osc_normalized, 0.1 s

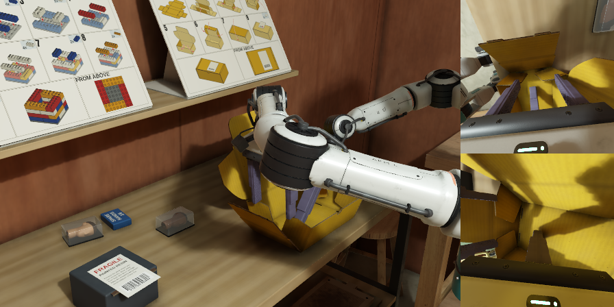R 496 77 16, 2 58 -82, 1 -82 -58, 0. L 518 151 89, 3 -16 -99, 100 -1 4, 88. Base. Camera -82 975 618, 62 -69 -37, -74 -67 1

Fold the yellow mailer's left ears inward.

[0.000, 0.000, 0.000, 0.000, 0.000, 0.000, 1.00, 0.000, 0.000, -0.009, -0.014, -0.038, -0.006, 0.19, 0.000, 0.000, 0.000]
